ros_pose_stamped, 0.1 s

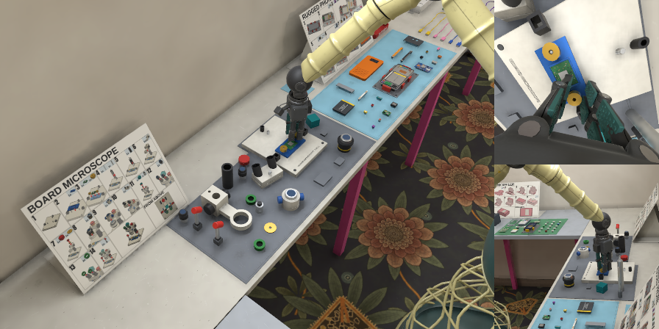R 755 -450 56, 0 1 -100, 37 -93 -1, 25. Camera 677 793 1204, 13 -67 -73, -98 -20 0
pose: {position: {x: 0.7548, y: -0.4502, z: 0.0559}, orientation: {x: -0.982, y: -0.188, z: -0.003, w: 0.006}}
gripper: {position: 0.0250}

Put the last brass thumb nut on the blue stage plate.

pose: {position: {x: 0.7551, y: -0.4569, z: 0.0554}, orientation: {x: -0.998, y: 0.064, z: 0.000, w: 0.005}}
gripper: {position: 0.0153}
